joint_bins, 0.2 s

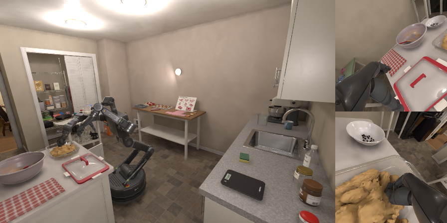R joints 106 33 -97 92 -110 83 -64, 599 -139 31, 1 33 -94, 63 -73 -25, 0, tips 36 65 100, 20 42 63, 6 40 64, -10 37 58, -21 37 54. L joints 142 71 -87 96 92 -97 26, 456 402 320, 0 0 -100, -100 0 0, 96, tips 15 12 123, 21 -106 124, 4 -106 125, -13 -107 122, -28 -104 102. Torso joints 174. Base. Camera 713 1637 763, -65 -71 -25, -73 68 -2

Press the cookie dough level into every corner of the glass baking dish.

126 132 127 128 126 125 125 0 128 128 128 128 128 128 128 128 128 128 128 128 128 128 128 128 127 128 128 128 128 128 255 128 128 128 128 128 128 128 128 128 128 128 128 128 128 128 128 128 128 128
